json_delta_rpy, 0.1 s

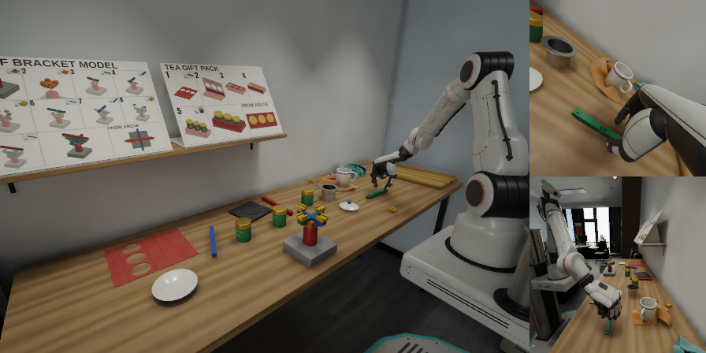R 573 -315 51, 0 0 -100, 100 4 0, 18, tips 21 38 176, 21 94 178, 9 62 105, -14 57 94, -30 55 85. Base. Camera -115 841 536, 79 -52 -34, -55 -83 -1

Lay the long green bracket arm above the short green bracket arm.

{"arm": {"position": {"x": -0.1, "y": -0.4, "z": -7.5}, "grip": 0.13}}
